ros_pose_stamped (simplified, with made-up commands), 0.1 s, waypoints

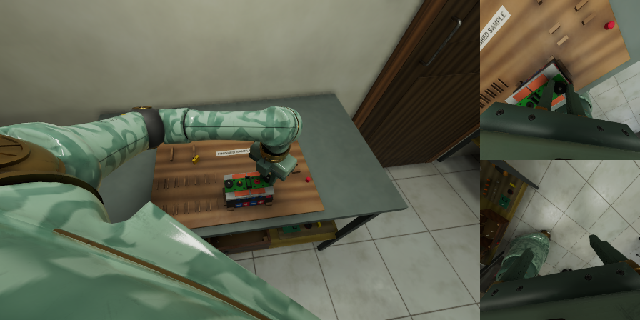R 355 -434 145, 0 0 -100, 0 -100 0, 110. L 409 128 102, 0 0 -100, -17 -99 0, 23. Base. Head 32 55. Camera 118 39 608, 49 31 -82, 54 -84 0
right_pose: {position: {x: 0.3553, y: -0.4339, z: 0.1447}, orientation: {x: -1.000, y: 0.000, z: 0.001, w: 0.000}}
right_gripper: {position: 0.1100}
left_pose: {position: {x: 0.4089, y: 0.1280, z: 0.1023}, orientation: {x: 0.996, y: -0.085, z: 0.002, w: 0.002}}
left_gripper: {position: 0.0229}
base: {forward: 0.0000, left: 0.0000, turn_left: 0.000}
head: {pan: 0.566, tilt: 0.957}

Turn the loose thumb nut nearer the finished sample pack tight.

right_pose: {position: {x: 0.3553, y: -0.4339, z: 0.1443}, orientation: {x: -1.000, y: 0.000, z: 0.000, w: 0.000}}
left_pose: {position: {x: 0.4092, y: 0.1268, z: 0.1021}, orientation: {x: 0.974, y: -0.227, z: 0.003, w: -0.004}}
left_gripper: {position: 0.0000}
base: {forward: 0.0001, left: 0.0001, turn_left: -0.001}
